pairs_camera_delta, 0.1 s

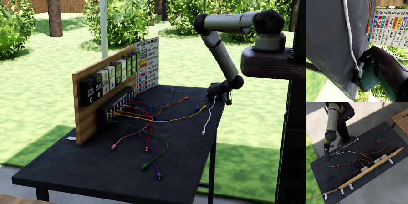R 349 -21 2158, 19 37 91, -97 -8 24, 1, tips 17 34 106, 18 57 108, 7 43 66, -9 40 59, -21 39 53. Base. Camera 645, 0 -95 -31

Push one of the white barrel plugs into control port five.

position x=+1 y=-10 z=-3 rotation rx=-0.1 ry=-1.9 rz=-0.7 grip=-1 thumb thumb_x=+2 thumb_y=+17 thumb_z=-10 index index_x=+4 index_y=-17 index_z=-11 middle middle_x=+0 middle_y=+0 middle_z=-2 ring ring_x=+0 ring_y=+1 ring_z=-2 little little_x=+0 little_y=+1 little_z=-1 | base forward=+0 left=+0 turn_left=+0.0
